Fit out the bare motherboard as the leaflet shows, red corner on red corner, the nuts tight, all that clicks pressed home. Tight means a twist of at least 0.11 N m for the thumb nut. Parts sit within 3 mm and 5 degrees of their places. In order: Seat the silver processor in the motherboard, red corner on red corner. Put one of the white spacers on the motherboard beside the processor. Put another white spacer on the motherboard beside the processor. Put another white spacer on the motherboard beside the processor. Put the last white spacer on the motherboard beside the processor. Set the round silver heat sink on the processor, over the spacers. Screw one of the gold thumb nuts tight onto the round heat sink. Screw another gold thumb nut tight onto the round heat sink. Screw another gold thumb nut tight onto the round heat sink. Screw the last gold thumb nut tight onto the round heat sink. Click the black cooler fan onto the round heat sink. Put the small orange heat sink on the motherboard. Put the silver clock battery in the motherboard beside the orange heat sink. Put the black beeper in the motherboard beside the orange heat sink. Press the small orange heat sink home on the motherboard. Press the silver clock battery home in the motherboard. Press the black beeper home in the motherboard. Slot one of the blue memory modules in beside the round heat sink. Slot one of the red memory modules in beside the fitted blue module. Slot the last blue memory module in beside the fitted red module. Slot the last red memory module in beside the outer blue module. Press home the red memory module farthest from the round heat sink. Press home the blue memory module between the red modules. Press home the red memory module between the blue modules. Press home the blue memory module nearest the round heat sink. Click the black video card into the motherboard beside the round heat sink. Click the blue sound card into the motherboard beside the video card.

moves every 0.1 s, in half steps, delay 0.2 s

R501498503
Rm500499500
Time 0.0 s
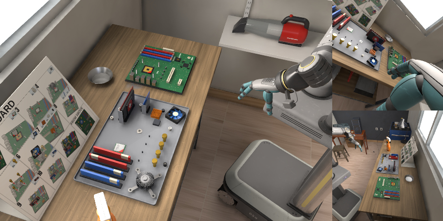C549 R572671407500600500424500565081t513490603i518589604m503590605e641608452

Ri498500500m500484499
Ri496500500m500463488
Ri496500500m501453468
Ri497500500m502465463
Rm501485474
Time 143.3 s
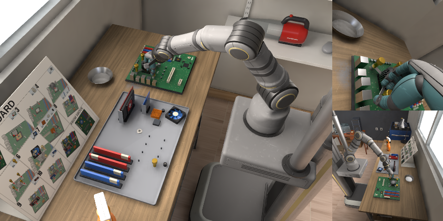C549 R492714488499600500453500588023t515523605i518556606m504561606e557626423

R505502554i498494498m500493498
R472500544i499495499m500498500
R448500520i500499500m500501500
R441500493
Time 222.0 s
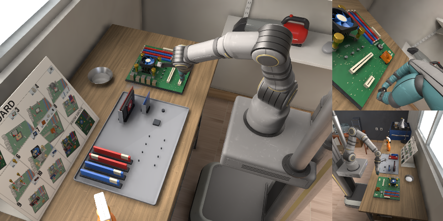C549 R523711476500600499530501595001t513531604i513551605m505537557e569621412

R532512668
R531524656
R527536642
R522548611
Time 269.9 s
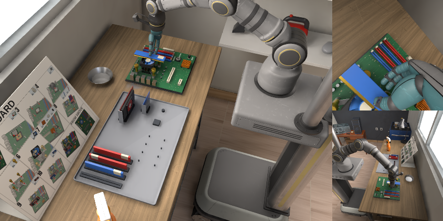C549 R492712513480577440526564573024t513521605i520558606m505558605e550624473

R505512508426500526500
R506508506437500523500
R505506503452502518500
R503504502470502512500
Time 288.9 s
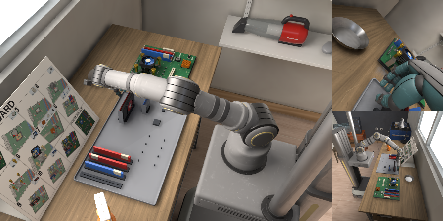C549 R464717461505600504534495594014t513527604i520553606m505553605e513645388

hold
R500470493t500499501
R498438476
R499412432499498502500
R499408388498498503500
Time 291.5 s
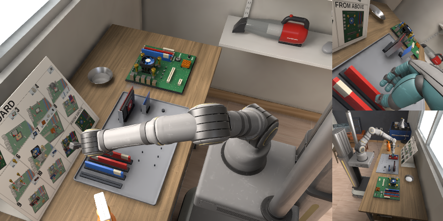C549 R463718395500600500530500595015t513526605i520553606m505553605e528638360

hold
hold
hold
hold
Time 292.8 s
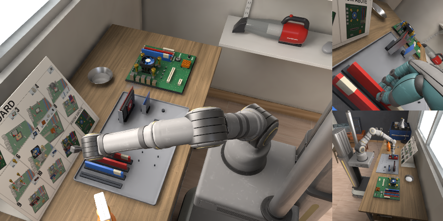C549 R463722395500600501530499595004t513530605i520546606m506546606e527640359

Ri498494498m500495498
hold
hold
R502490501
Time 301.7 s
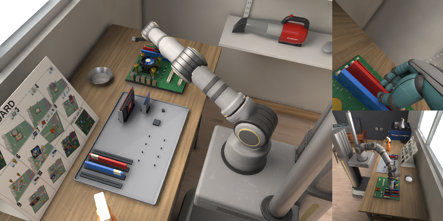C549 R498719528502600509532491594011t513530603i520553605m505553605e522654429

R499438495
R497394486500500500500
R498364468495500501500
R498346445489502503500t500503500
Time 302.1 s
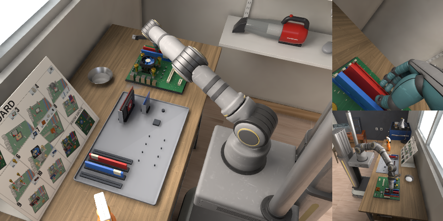C549 R499716528503600508532491594017t513523605i520553605m505553605e523653429

R501354412482502503500t500506499
R500374379475502504500t500507499
R498406350470502503500
R498440331465502505500
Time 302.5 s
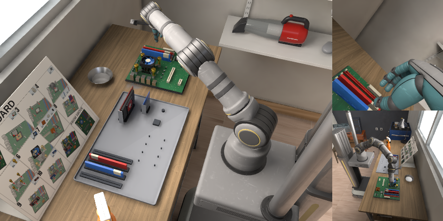C549 R498698523502600506532494595020t512520605i520553605m505553605e526641423

R496468319465502505500
R495486313466502503500
R489496312468502502500
R483500310474502501500
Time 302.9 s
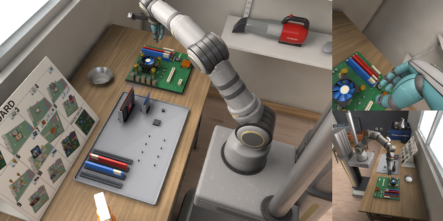C549 R498683498499599489533511594015t512526604i520553605m505553605e532627410

R474502310480502498500
R466502310487500495500
R458502312493500491500
R450502314499500490500
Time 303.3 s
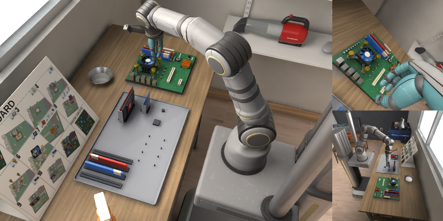C549 R495682469497597476533524591014t512526604i520553605m505553605e542618398

R443502315507500488500
R435500317515498486500e488506446
R426500319524496484500
R418500321529496482500
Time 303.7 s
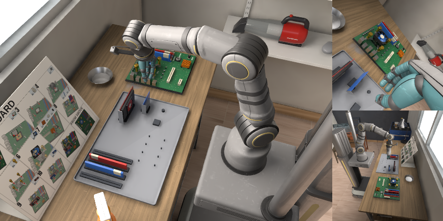C549 R488682441501597474534524591014t512526604i520553605m505553605e549615391

R413502325535496481500
R410508330537496480500
R412522338537496480500
R417540350536494482500
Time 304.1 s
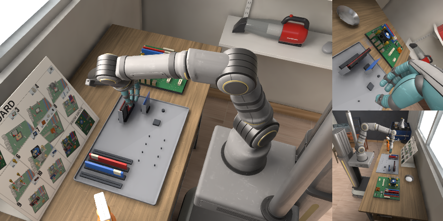C549 R479682417509599486534510593014t512526604i520553605m505553605e542619381

R427562368532494482500
R439582391527496486500
R454598417521498489500
R468608441514498492500
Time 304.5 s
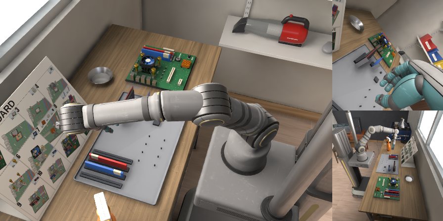C549 R465686391520598508532486594014t512526604i520553605m505553605e527634368

R479604464
R488592481
R493568491
R498542496500500500500
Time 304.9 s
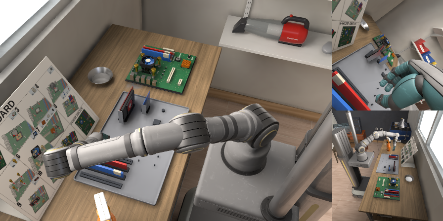C549 R459701380526595518529475592014t512526604i520553605m505553605e517651362

R500520500
hold
hold
hold
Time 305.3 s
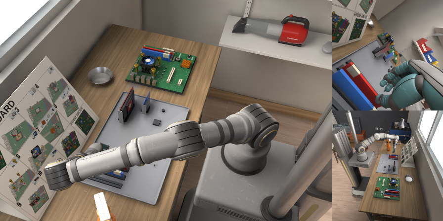C549 R458710379526595518529474592014t512526604i520553605m505553605e516656362

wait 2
Re498496508
Re495494516
Re492492521
hold
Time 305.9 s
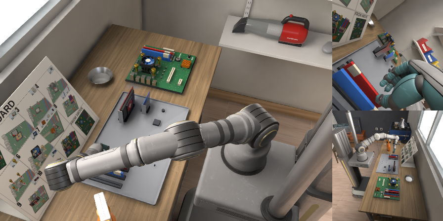C549 R458711379526595518529474592014t512526604i520553605m505553605e516656362

hold
hold
hold
hold
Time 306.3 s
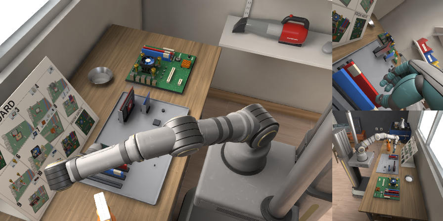C549 R458710379526595518529474592014t512526604i520553605m505553605e515655364

R500518500503500499500
R498536499504500500500
R498554499
R500560500
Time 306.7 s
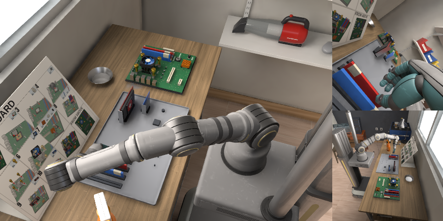C549 R458711379526595519529474592014t512526604i520553605m505553605e515655364

R501550503
R501536503
R501520503
hold
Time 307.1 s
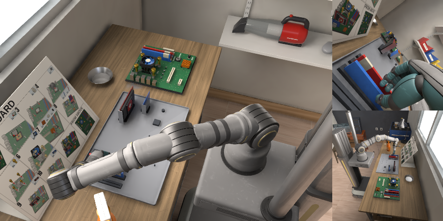C549 R458720379526594520529472592014t512526604i520553605m505553605e513660364

hold
hold
hold
R500500500t500505500i500495500m500495500
R499498497
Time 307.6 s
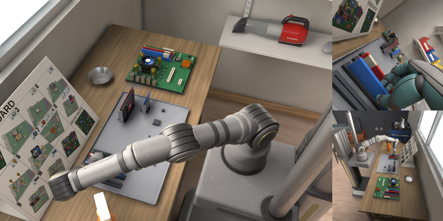C549 R458722379526594520529472592014t512526604i520553605m505553605e513661364

Rt500505500i500495500m500494500
R499498497t500505500i500494500m500494500
R499500497t501500500i500494500m500496500
Rt501503499i499498499m500498499
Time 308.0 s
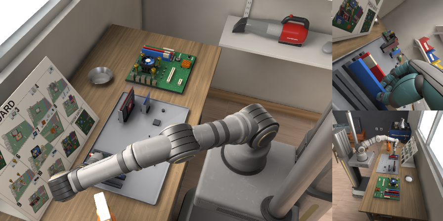C549 R457722379526594520529472592005t512530605i520548606m505548606e513662363

Rt501508497i499498498m500498498
R500500500t501513496i499497498m500496497
R500496500t501511496i499496498
R500490500i499495498
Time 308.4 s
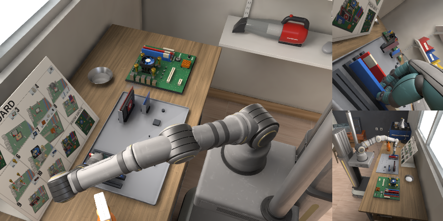C549 R457722378526594520529472592003t513531605i520547606m505547606e513662363

R499482497t501509497
R499476497
R499468497
R500464500
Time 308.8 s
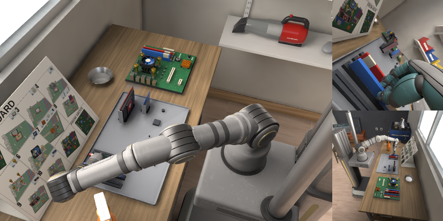C549 R457721378526594520529472592003t513531604i520547605m506547605e513662363

R500462500
R500466500
R500476500
hold
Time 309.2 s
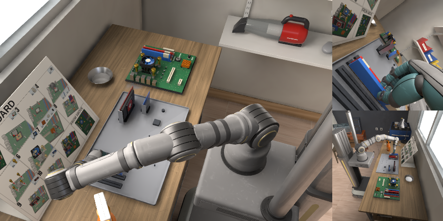C549 R457715377526594520529472592003t513531604i520546605m506547605e513660363

hold
R501496503
hold
hold
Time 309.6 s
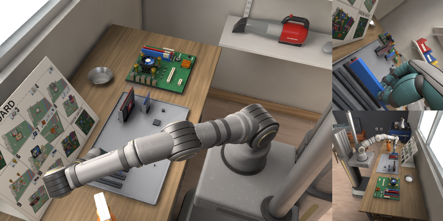C549 R457713377526594520529472592003t513531604i520546605m506547605e514659364

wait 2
R502482501
R502466501
R502454501
R501456503
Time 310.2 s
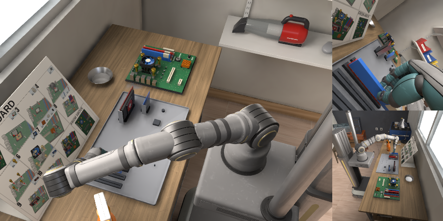C549 R457712377526594520529472592003t513531604i520546605m506547605e514659364

R501468503
hold
hold
hold
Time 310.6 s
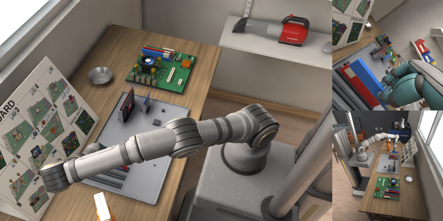C549 R457706377526594520529473592003t513531604i520546605m506547605e514656364

hold
B500499500
B500490500
B500475500
R501498505 B500461500
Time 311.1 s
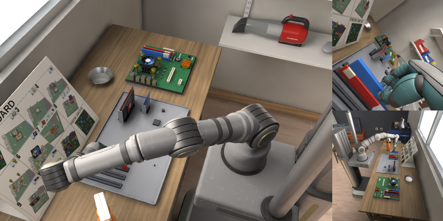C549 R457706377526594520529472592003t513531604i520546605m506547605e515656364

B500457500
B500463500
B500478500
hold
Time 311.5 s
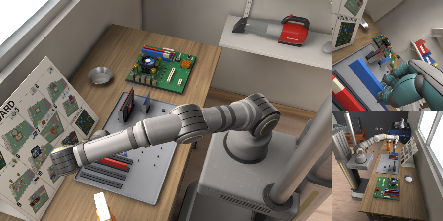C549 R461705390526595520529473592003t513531604i520546605m506547605e519656377

hold
hold
hold
hold
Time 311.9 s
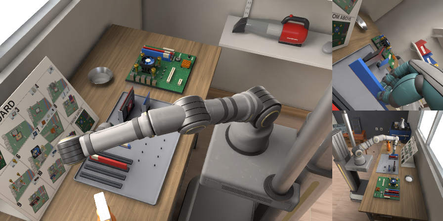C549 R463706395526594520529472592003t513531604i520546605m506547605e520656382

hold
R501494505
R507474520
R511450544497500501500
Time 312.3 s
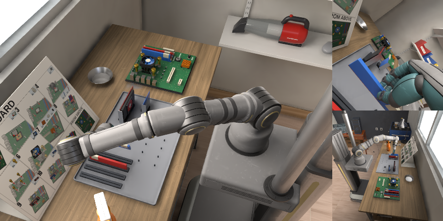C549 R463706395526594520529472592003t513531604i520546605m506547605e520656382

R524438589495500501500
R536440635492500502500
R548456670492500502500
R553472688491500504500
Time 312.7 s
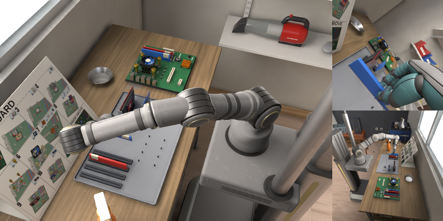C549 R465699402525595519529474592003t513531604i520546605m506547605e522650383

R555486693491500504500
R556494696491500504500
R556498696489500503500
R556498696489500503500
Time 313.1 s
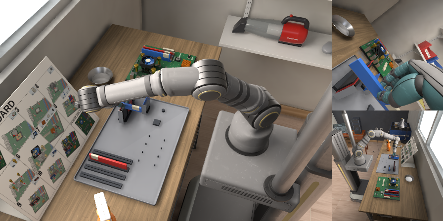C549 R472695429524596514530479593003t513531604i520546605m506547605e530634392

R556498696491500504500
R556498696492500502500
R556498696492500502500
R554498698491498504500
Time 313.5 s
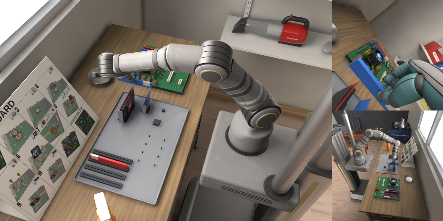C549 R480695459522597509530485594003t513531604i520546605m506547605e534628402

R554498698491498504500
R553500697491500504500
R551506691491500504500
R549514683492500505500
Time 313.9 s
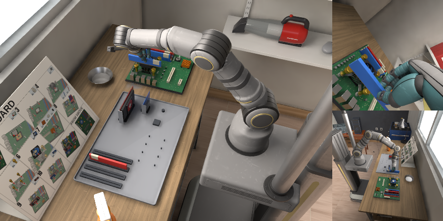C549 R488695488521598503530490595003t513531604i520546605m506547605e533628414

R548530670493500503500
R543548654493498503500
R535570628
R526586601496498502500
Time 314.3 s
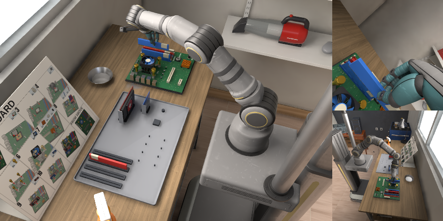C549 R495697515520598499531495595003t513531604i520546605m506547605e531635429

R516590568
R507582539
R503556518499500502500
R503532507
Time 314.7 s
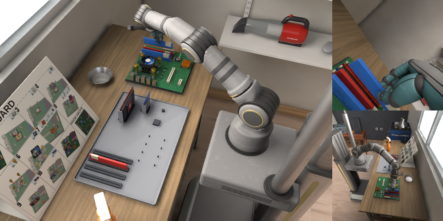C549 R499709530519598497530497595003t513531604i520546605m506547605e529646442

hold
hold
hold
hold
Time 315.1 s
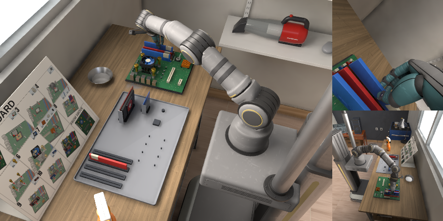C549 R500715532519598496530498595003t513531604i520546605m506547605e529650445

hold
hold
R498498499
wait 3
R498502499
R498506499497500501500
R498512499
R500514500
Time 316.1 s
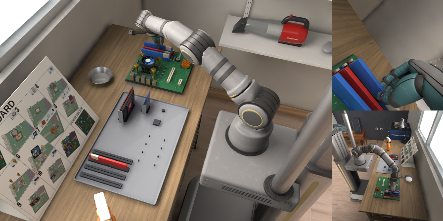C549 R499715532519598496530498595003t513531604i520546605m506547605e529650445

R500516500
R500514500
R500514500
R500514500
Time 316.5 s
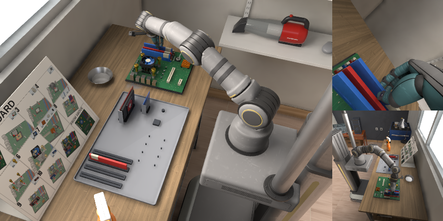C549 R499717531518598495530499595003t513531604i520546605m506547605e529651445

hold
hold
hold
R501500498
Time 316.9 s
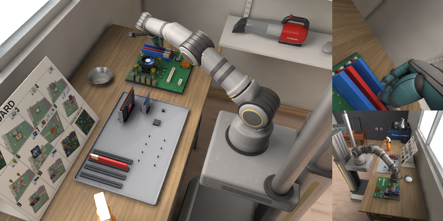C549 R499718532518598495530499595002t513532604i520546605m506547605e528651446

R501492498
R501484498
R500478500
R500480500
hold
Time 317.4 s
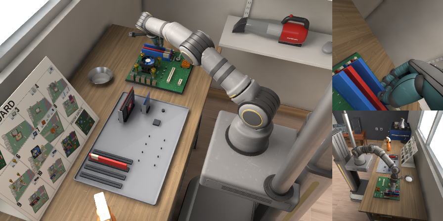C549 R499717532518598495530499595003t513531604i520546605m506547605e529651445

hold
hold
hold
R500502500
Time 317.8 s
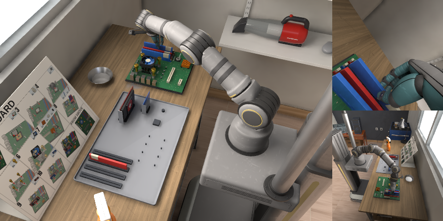C549 R499715531518598495530499595003t513531604i520546605m506547605e529650445

R502504501
R502510501
R502514501
R500516500
R500516500
